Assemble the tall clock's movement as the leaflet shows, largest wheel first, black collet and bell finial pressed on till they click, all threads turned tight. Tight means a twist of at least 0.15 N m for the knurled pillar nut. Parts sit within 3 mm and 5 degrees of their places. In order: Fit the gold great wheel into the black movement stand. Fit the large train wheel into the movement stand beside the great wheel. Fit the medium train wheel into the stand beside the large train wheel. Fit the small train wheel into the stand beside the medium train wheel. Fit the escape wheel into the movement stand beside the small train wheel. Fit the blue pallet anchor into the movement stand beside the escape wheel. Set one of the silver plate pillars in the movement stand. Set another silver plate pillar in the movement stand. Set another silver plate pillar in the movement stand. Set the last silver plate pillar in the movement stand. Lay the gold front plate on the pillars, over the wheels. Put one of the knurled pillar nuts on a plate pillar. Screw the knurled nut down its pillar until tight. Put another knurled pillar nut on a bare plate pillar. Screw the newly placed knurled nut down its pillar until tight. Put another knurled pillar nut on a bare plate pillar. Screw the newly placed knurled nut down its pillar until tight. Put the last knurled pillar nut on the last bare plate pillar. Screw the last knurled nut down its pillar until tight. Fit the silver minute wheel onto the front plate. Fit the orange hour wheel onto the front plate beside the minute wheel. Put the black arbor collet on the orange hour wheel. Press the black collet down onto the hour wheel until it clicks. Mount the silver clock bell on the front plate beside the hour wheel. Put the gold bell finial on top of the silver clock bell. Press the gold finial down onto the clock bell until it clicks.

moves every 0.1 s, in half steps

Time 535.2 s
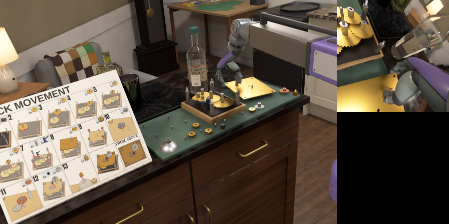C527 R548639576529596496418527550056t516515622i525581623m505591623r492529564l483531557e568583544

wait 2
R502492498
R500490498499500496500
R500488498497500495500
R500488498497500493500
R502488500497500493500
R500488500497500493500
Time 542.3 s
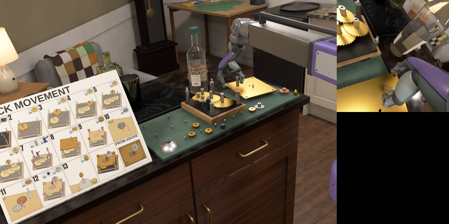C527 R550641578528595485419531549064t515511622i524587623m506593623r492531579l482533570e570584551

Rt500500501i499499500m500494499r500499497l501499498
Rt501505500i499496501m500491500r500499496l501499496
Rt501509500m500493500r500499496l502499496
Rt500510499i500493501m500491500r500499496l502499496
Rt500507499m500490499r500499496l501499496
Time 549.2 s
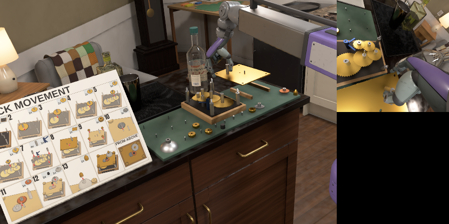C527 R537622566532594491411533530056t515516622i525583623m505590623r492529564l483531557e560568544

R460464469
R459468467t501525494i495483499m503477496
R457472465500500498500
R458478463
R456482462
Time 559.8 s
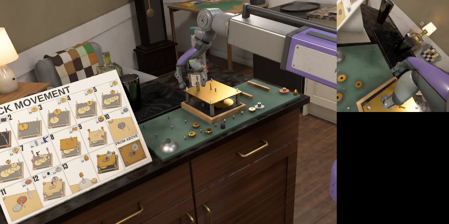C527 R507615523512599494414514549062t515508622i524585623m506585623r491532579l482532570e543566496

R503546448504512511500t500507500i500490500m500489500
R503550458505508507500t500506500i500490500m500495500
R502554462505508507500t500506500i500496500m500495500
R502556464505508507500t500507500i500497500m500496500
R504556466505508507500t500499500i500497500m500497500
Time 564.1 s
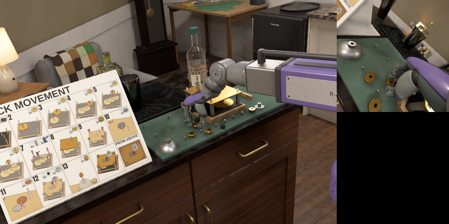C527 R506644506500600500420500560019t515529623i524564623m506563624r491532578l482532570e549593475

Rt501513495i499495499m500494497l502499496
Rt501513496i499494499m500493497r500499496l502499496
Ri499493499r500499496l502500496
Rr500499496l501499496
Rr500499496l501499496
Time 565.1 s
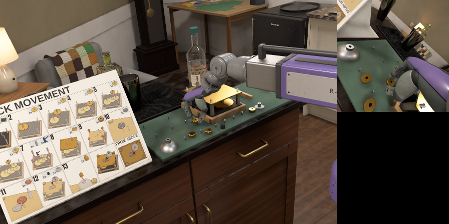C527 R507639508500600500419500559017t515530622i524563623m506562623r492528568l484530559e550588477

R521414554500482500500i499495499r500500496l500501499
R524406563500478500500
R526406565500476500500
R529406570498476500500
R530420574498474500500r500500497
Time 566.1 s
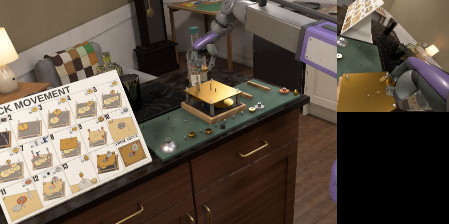C527 R520609545500600500401500514017t515530622i524563623m506562623r492528565l483531557e560562523

R528522563500474500500
R522530552500480500500
R519534542500486500500
R518538537500488500500
R515536529500490500500
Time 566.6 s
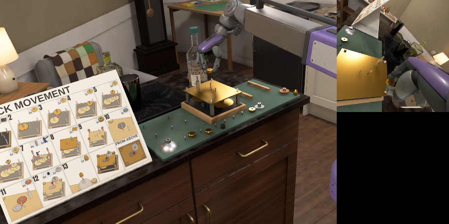C527 R526617558500600500400500496017t515530622i524563623m506562623r492528565l483531557e564569541

R513528522500492500500
R510518514
R507510507500498500500
R504504503
R504500501
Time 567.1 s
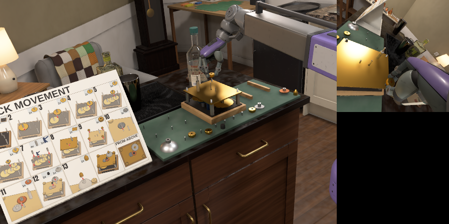C527 R527622562500600499400500492017t515530622i524563623m506562623r492528565l483531557e565574545

R504498501
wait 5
R503496496
hold
hold
hold
R503502496
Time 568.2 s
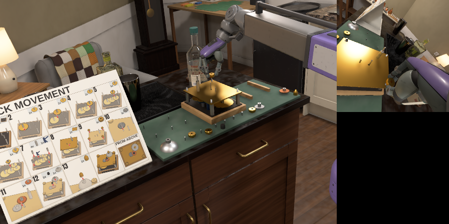C527 R527622562500600499400500492017t515530622i524563623m506562623r492528565l483531557e565574545

R503508494
R503514494502498502500
R501514496
R503510496
hold
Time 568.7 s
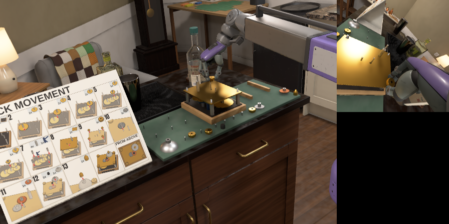C527 R527625562500600500400500491017t514530622i523562623m506562623r492528565l483531557e565577545

R503498496t503513496m500494498
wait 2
R503498496500544500500t501507498i500498499m500497499r500500499
R503498496500592500500t499500500i500499500m499500500r500500501l501500500
R503498494500618500500i499500500m499500500r499500500l500500499
R503498496500622500500t501500500i499500500m500499500r500500499l499500500
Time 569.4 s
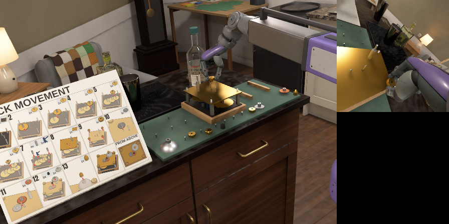C527 R527625562500600499408500540020t513529623i524563623m506564624r492528565l483531556e565577532

R502498498502620500500r500500499l500500501
R502498498502620500500i500499500l500500501
R502498498502620498500t501501500m500497499
R502496498502622498500
R502496498502620498500t500501500i500498500m500496498
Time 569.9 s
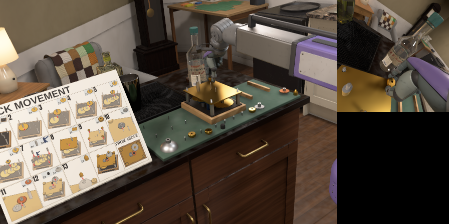C527 R527626562499600498488501599020t515529623i524564623m506565624r492528565l482531557e549577515

R503496496502620498500m500495498
R503498496500622498500i500497500
R503496496500622498500
R502496498501622496500m500495498
R500496498499614496500t500502499i499497499
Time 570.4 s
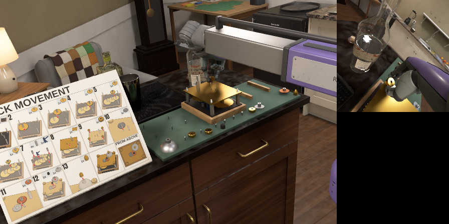C527 R527626562498600500579501561020t515529623i524563623m506563623r492528565l482531557e525576522

R500496498498576498500
Rt500500499i498499500m500498499
Rt500496499i498504500m500502499
R501496496500498498500t500494499i499507500m500505499r500500504l500501504
Rt500496500i500506500m500506499r500502509l500501506
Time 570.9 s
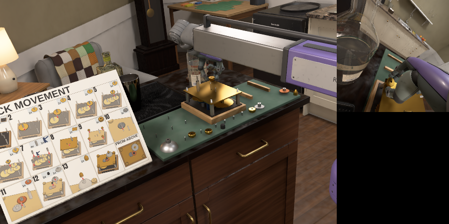C527 R527625562500600500595500532026t514526622i522567623m506566622r492528566l482531557e518576530

R502498498500498500500t501499500i501503499m500504500l500501510
Rr499502508l500501507
Ri501500499m500501501l500501506
Rl500500504
R502498498500476500500r500501501l500500503
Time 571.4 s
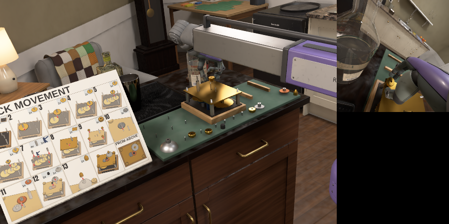C527 R527625562500600500594500533031t515525622i524570623m507570623r491531577l482532568e518576529

R502498498500432500500
R505496497500396500500l500501502
R505496497502382500500
R504496499502380502500
R502498498502380502500
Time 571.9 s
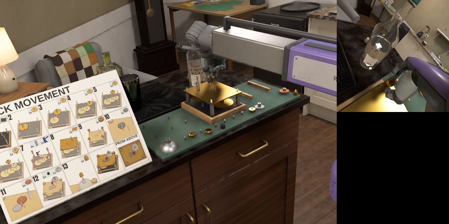C527 R527626562500600499541501591031t515525622i524570623m506570623r491532578l482532570e535577516

R503498496502382502500
R503496496502380502500
R504496499502380502500
R504496501502380502500
R504496501501382504500t500503500i500499500m500496500
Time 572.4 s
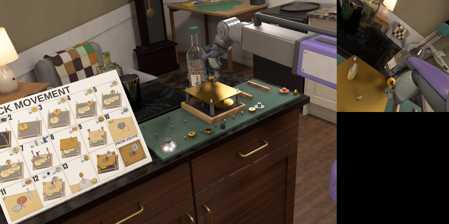C527 R527626561502600500443501582031t515525622i524570623m506570623r491532578l482532570e558577519

R504496501499380504500t500504500i500495500m500495500
R504496501499380504500i500497500m500495500
R502496500497378504500t500503500i500497500m500495500
R502496498497404504500t500503500i500497500
R502496498498448502500t500499500m500499499
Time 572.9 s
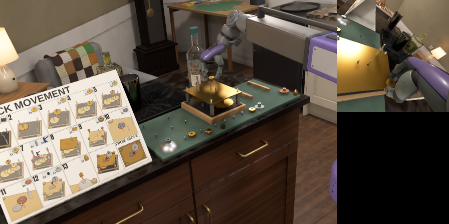C527 R527626562500600501400500498021t515528622i524566623m506564623r491532578l482532570e565577543

R503496496498508502500t500501500i500499500m500499499
R502498498498566500500t500508498i499499500m500495499r500499498l501500499
R505498497500604500500t501516495i499495498m499491497r500499496l501499496
R503498496502618500500t502519493i499493498m499489496
R503496496502620500500i499493498r500499496l502499496
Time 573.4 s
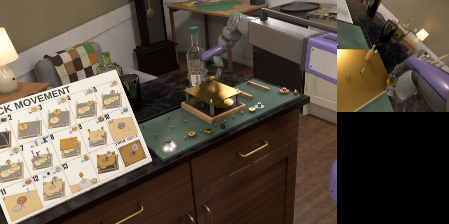C527 R527626562501600499413501549017t515531621i524563622m506564623r491531575l482532567e564577529

R500496498502622500500i499492498m500487495r500499496l502500496
R500496498502622500500r500499496l501500496
R501496496502620500500r500499496l501499496
R501496496502620498500r500499496l500499496
R500496498502622498500r500499496l500500496
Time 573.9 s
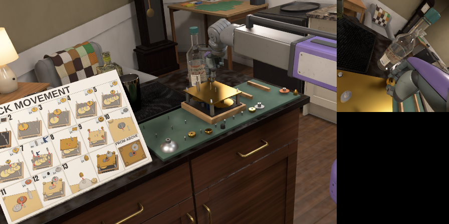C527 R527626562499600499498501600017t515532621i524563622m507564623r492529570l483530560e547577514

R502496498502620498500r500499496
R502496498500620498500t502516494r500500496l500501498
R502496498500622498500
R500496498498622498500m499488495r500500497
R500496498498598498500
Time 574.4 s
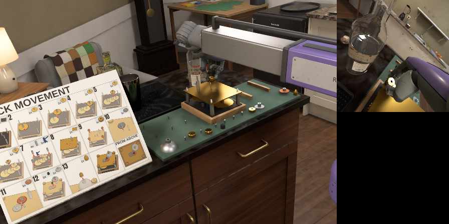C527 R527626562499600500585501552017t516531621i524563622m507563623r492529566l483531557e523577524

R500496498498552498500
Rt501508498i499496500m500494498
R503496496500500500500t501500500i501500500m501500500r500500501
R502496498500498500500t500499500i500500499m500501500
R502496498500498500500i500501500
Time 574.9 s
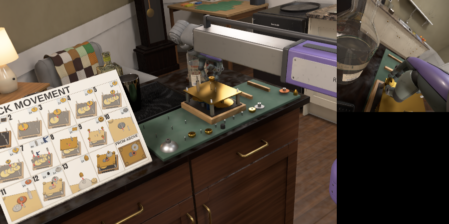C527 R527626562500600500595500532020t517530622i525565623m507564624r492529566l483531557e519577529

Rt499499500i499501500m500500499
Rm500501500
R502498498t500497500i500503500m500503500
Ri500504500m500503500
Rt500498500i500502500r500500501l500500502
R502498498500476500500t499499500i500501500m500503500r500501505l500499505
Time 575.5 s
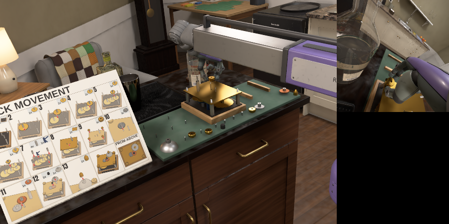C527 R527626562500600500594500534027t516527622i524569623m507568623r492529567l483531558e518577530

R502498498500432500500t499499500r500501506l500500509
R505496497500396500500l500500505
R505496497502382500500i500501500r500501503l500500505
R504496499502380502500r499501503l500500505
R502498498502378502500r499501503
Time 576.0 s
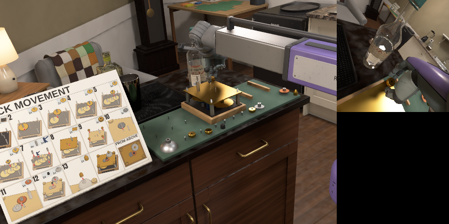C527 R527626562500600499532501595029t515526622i524570623m507570623r492530575l482531567e535577516

R503496496502380502500r500501503
R503496496502380502500r500501502l500501502
R504496499502380502500
R504496501502380502500l500501502
R504496501501380504500t500502500i500498500m499495499
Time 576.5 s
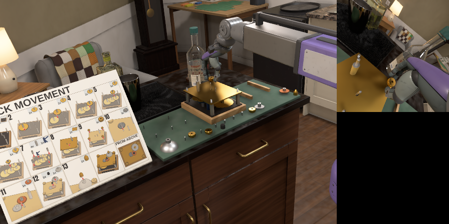C527 R527626562502600500434501575029t515526622i524570623m507570623r491532578l482532570e558577519

R504496501499380504500t500504500i500497500m499494499
R504496501499380504500i500497500m500494499l500501501
R502496500497380504500t500503500i500497500m500496500
R502496498497406504500t500499500i500497500m500501500
R502496498498448502500i500497500
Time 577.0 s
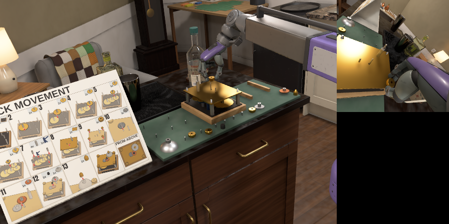C527 R527626562500600501400500494022t516528622i524565623m506565623r491532578l482532570e565577543

R503498496498508502500t499504499i499500500m500498499
R502498498498566500500t500512497i499497499m500493498r500499496l501499498
R503498496500604500500t501518494i499494498m500490497l501499496
R503496496502618500500t503518493i499493498m499490496r500499496l502499496
R503496496502620500500t503517494r500499496l502500496
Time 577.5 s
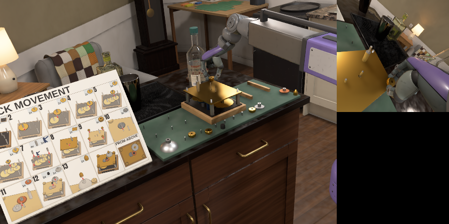C527 R527626562500600499418501557017t514532621i523564622m506564622r492531575l483531566e564577529

R500496498502620500500m499489496r500499496l502500496
R500496498502622500500i499492498r500499496l501499496
R500496498502622500500r500499496l501499496
R500496498502620498500r500499496l500499496
R502496498502622498500r500499496
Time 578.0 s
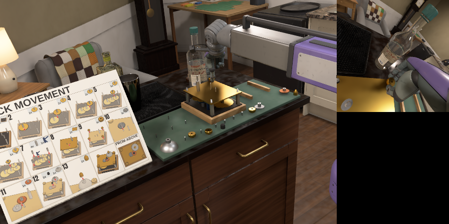C527 R527626562499600499508501600017t515532621i524564622m505563622r492529569l484530559e547577514

R502496498502622498500r500499496l500500498
R502496498500622498500r500500496l500501499
R502496498500622498500
R502496498498622498500
R502496498498598498500m500491496r500500497l501500500
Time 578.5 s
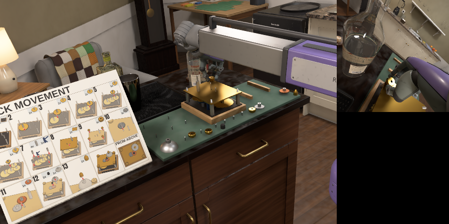C527 R527626562499600500590501544017t516531621i524564622m505562622r492529566l483531557e523577524

R502496498498552498500
R503496496498516498500t501508497i499496499m500495498r500500499
R502496498498500498500t501500500i500501500m500499500r500500501l500500501
R502496498500496500500t500499500m500501500
Ri500501500m500501500
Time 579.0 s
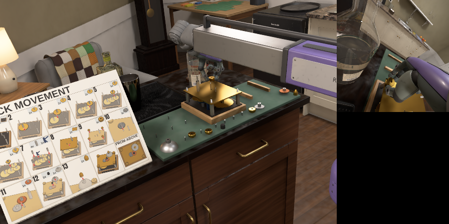C527 R527626562500600500594500533020t516529621i524565622m505564623r492529566l483531557e519577530

Rt499500500m500501500
Rt500499500i500501500m500501500
Rt500497500i500503500m500503500
hold
R502496498500492500500m500504500r500500503l500500502
R502498498500454500500t499499500i500501500r499501506l500500505
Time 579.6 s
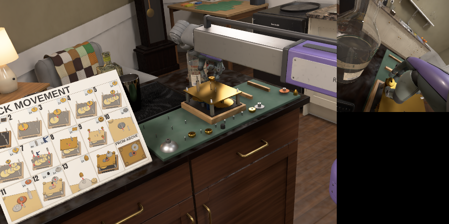C527 R527626562500600500593500538027t516527621i524568622m505568623r492529568l483531558e519577529

R502498498500412500500t499499500m501502500l499501507
R505496497500388500500r500501504l499501510
R505496497502380500500i500501500r500501503
R503498496502380502500r500501503l500501505
R503498496502380502500r500501503
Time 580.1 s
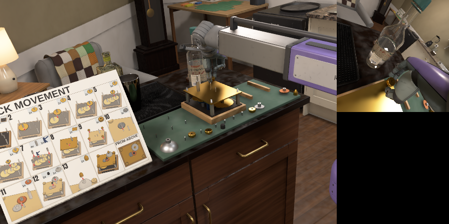C527 R527626562500600499521501598029t515526621i524570622m506570623r492531576l481532569e537577515

R504496499502380502500r500501503l501501502
R504496499502382502500
R502496498501380504500
R502496500501380504500t500501500i500502500m500499500
R504496501501380504500t500504500i500498500m500495500
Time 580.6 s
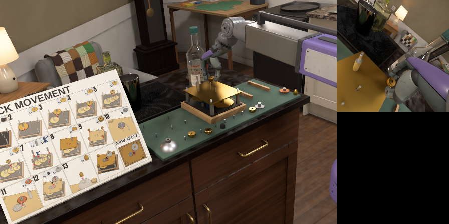C527 R527626562501600500427501568029t515526621i524571622m506569623r492531578l482532570e560577521

R502496500499380504500i500494500
R502496500499380504500t500503500i500492500m500495500
R502496500499386504500t500503500i500498500m500501500
R504496501497424504500t500499500i500498500m500501500
R502496498498476502500t500505499i499500500m500496499r500500499
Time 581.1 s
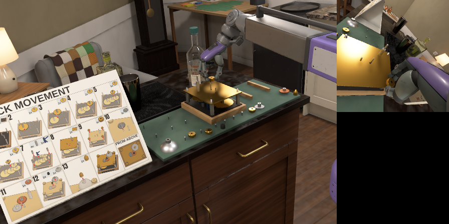C527 R527626562500600501400500492022t516528622i524564623m506566623r492531578l482532570e565577544

R503498496498540500500t501513496i499496499m499492497r500499496l501499497
R503498496498588500500t501516495i499494499m499491497
R503498496500614500500t502516494i499494498r500499496l502499496
R502498498502620500500t502517494i499493498m500491496r500499496l502500496
R500496498502622500500t502516494m500490496r500499496l502500496
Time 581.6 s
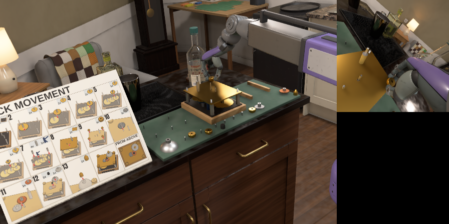C527 R527626562500600499425501566018t515531621i524564622m506564622r492530573l483531564e563577527

R500496498502620500500r500499496l501499496
R500496498502620500500r500499496l500499496
R502496498502620500500r500499496
R502496498502622498500r500499496l500500498
R502496498500622498500r500499496l501501498
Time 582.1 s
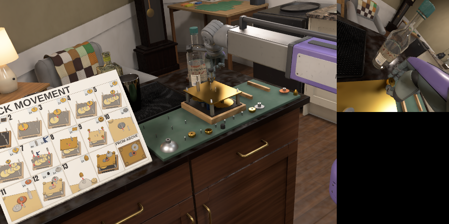C527 R527626562499600499519501598017t516532621i524564622m506564622r492528568l483530559e544577514

R502496498500620498500
R502496498500620498500i498492498r500500497l500501498
R502496498501622496500
R502496498499614496500
R502496498498576498500r499501498
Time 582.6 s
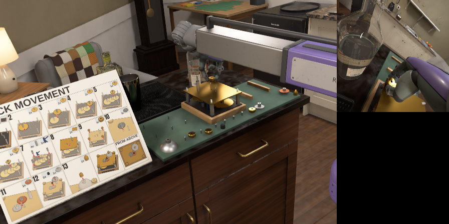C527 R527626562499600501593500538017t516531621i523564622m506563622r492528565l483531557e521577526

Rt501512496i499494499m500494498
Rt500504499i500498500m500498499r500500499
R503496496500498500500t500499500i500501500m500501500r500499501
R502496498500496500500
Ri500501500m500501500
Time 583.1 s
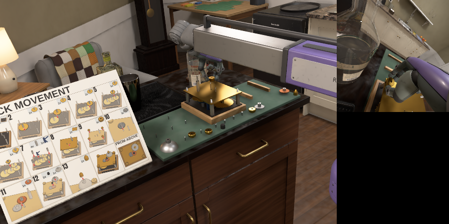C527 R527626562500600500594500533021t516529621i524566623m506565623r492528565l483531556e519577529

Rt500499500m500501500
Rt500498500i500503500m500503500
Rt500497500i500502500
Rm500503500r500501502l500500502
R502498498500476500500i500501500m500502500r500502505l500499505
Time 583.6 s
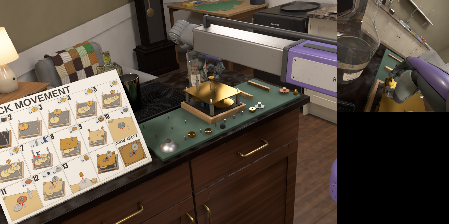C527 R527626562500600500594500534027t515526621i524568623m506568623r492528567l483531558e519577530

R502498498500432500500t500499500m500502500r500501506l500500509
R503498496500398500500i500501500r500500506l500500505
R505496497502382500500i500501500r500500505l499502508
R505496497502378500500
R503496496502380502500r499502504l500501505
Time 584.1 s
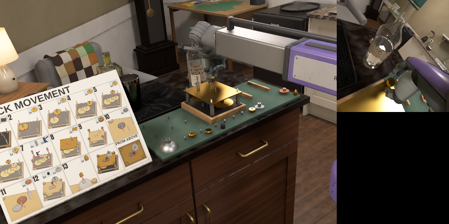C527 R527626562501600499531501595029t515526621i524570623m506570623r492529576l482532568e535577516

R503498496502382502500r499501502
R504498499502380502500r499501501
R504496499502380502500r500501501
R504496501501380504500
R504496501499380504500t500502500i500498500m501497500l500501501
